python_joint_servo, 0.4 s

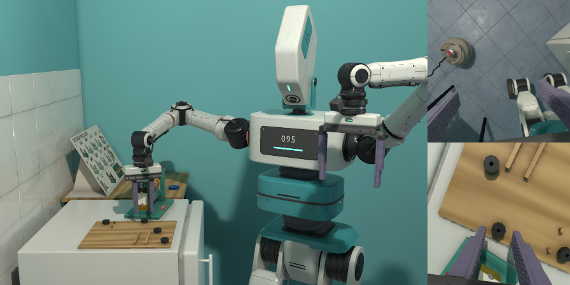R joints 55 107 -65 117 -85 78 -38, 288 -501 60, 0 0 -100, 77 -64 0, 42. L joints -12 137 35 111 -42 87 -140, 353 263 299, 0 0 -100, 0 -100 0, 128. Torso joints 355. Base. Camera 1494 613 607, -82 -55 -18, -55 83 -1
right.servo_j([0.961, 1.864, -1.126, 2.044, -1.487, 1.366, -0.670])
right.gripper.move(0.042)
left.servo_j([-0.202, 2.389, 0.618, 1.931, -0.725, 1.527, -2.452])
left.gripper.move(0.128)
torso.move(0.355)
base.move(0.000, 0.000, 0.000)

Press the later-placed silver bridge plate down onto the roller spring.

right.servo_j([0.936, 1.855, -1.163, 2.039, -1.514, 1.308, -0.666])
